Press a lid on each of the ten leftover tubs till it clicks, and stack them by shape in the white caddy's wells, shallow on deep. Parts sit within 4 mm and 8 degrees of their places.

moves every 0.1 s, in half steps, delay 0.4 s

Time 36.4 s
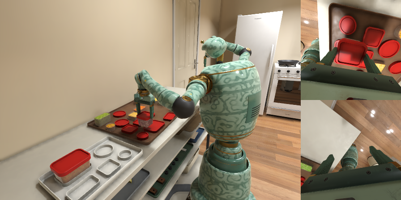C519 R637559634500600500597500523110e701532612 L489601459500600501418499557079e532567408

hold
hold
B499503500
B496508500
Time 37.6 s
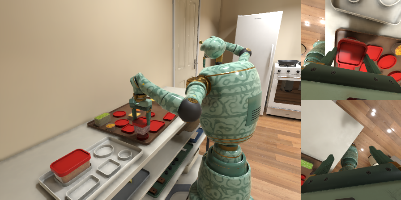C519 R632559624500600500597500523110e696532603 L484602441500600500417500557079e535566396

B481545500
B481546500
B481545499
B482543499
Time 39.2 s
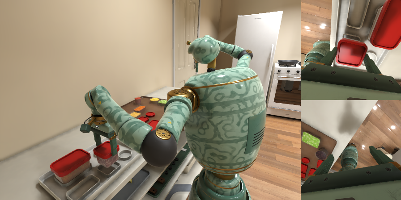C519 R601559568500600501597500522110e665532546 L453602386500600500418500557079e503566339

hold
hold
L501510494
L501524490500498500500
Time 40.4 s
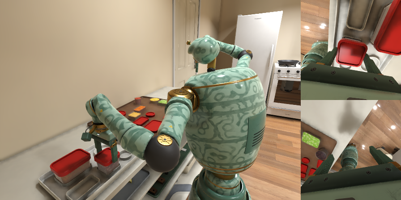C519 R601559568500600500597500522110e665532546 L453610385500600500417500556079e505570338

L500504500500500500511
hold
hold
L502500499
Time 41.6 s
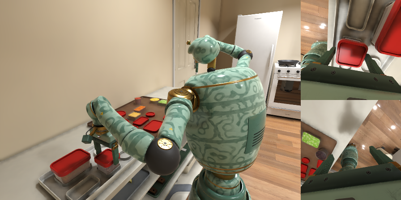C519 R601559568500600500597500522110e665532546 L453612385500600500417500556090e505573339

hold
L502474503
L504454514
L513460542
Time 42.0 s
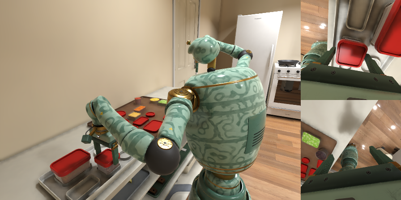C519 R601559568500600500597500522110e665532546 L453611385500600500417500556090e505573339

L519480571e458472515
L523494592e439480527
L527502606502498499483e427482535
L531508611e418484546
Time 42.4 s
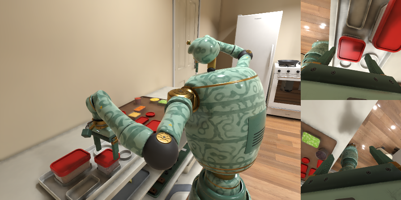C519 R601559568500600500597500522110e665532546 L453605387499600500417499556090e504569339

L530510609e412488559
L530510609500498500500e406494572
L531510611
L531510611502498499500
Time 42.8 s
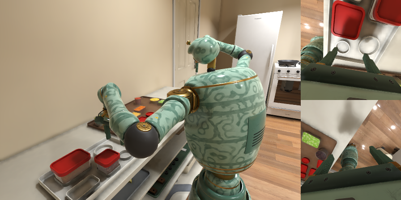C519 R601559568500600500597500522110e665532546 L459605411499600500417500555073e487562346

L531510611
L529508612
L529510612
L528510610502498499500
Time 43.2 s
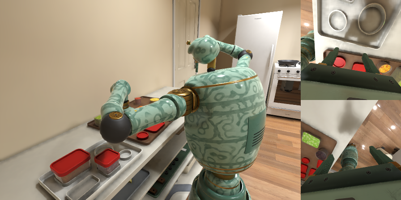C519 R601559568500600500597500522110e665532546 L464607431499600499416500554073e472562359

L531510611
L530508609
L528508608
L524508594503498501500
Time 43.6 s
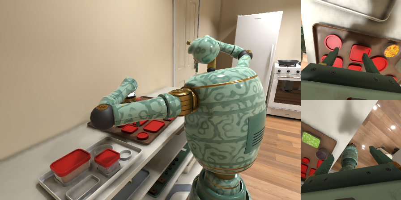C519 R601559568500600501597500522110e665532546 L470609455500600499416500554073e456564383

L517506572
L510502541
L502500515
hold
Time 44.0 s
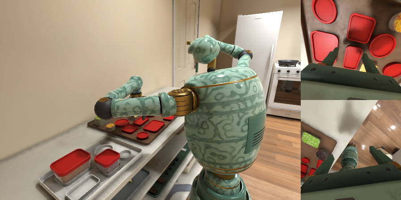C519 R601560568500600500597500522110e665532546 L477612481500600499415501553073e450567415

hold
hold
hold
L502514506500500500460
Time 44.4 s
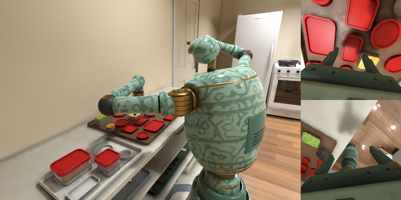C519 R601559568500600500597500522110e665532546 L478612486500600500415500552073e450567421

L503528512500498500460
L503536508500498500476
L501532502
L507524496
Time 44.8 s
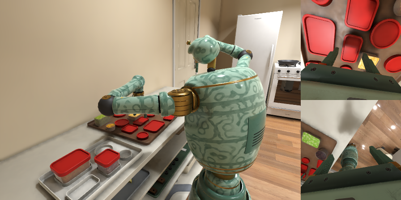C519 R601559568500600500597500522110e665532546 L478612486500600500415500552068e450567421

L512512492
L515504490
L517500489
L512500492
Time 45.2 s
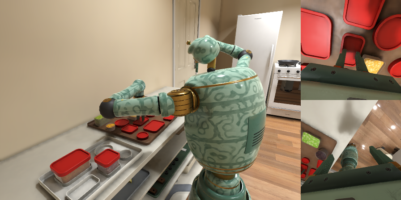C519 R601559568500600500597500522110e665532546 L478620488500600500414500552028e451571422

hold
hold
hold
L502480499
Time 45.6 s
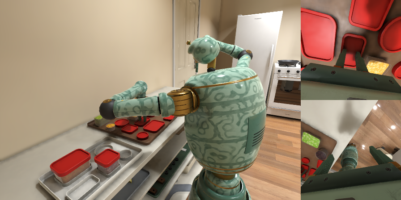C519 R601559568500600500597500522110e665532546 L482621486500600500414500552028e451572422

L500460500498502501540
L498458501498502501540
L497466502499500498527
L498480501
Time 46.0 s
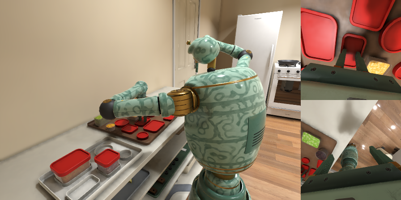C519 R601560568500600500597500522110e665532546 L482620486500600500414500552028e451572422

L499492498500500500500
hold
hold
hold
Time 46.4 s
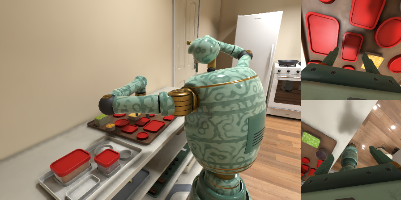C519 R601559568500600500597500522110e665532546 L481612486500600499415501552073e451567423

hold
L500516500500498500500
L500534500500496500500
L502538499
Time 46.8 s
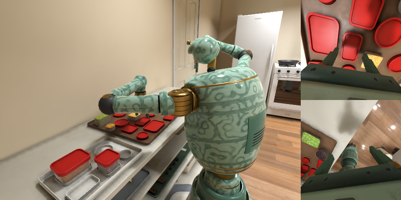C519 R601559568500600500597500522110e665532546 L481612486500600499415500552073e450566423

L502532499502498499500
L502528499
L500524500
L500514500
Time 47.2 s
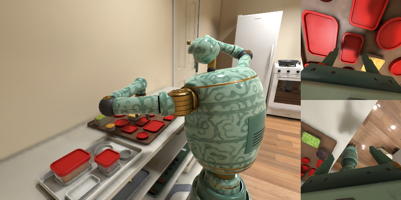C519 R601559568500600500597500522110e665532546 L481617486500600499414501551073e451569422

L502504499
L502500499
L500500500501500502460
L500500500500500500460
